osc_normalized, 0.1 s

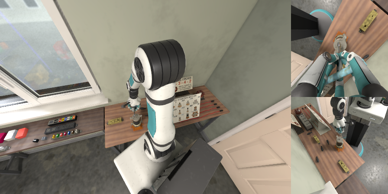R 394 -82 329, -4 8 -100, 67 -74 -8, 1, tips 0 -10 147, 11 -5 148, 7 6 147, -3 6 148, -7 -3 149. Base. Camera 0 136 1008, 49 -42 -76, -65 -76 0

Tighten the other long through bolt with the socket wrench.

[0.020, 0.036, 0.002, 0.015, -0.031, 0.329, 0.63, 0.000, 0.000, 0.000, -0.007, 0.000, -0.012, 0.000, 0.000, 0.000, 0.000, 0.000, 0.000, 0.000, 0.000, 0.000, 0.000, 0.000, 0.000]
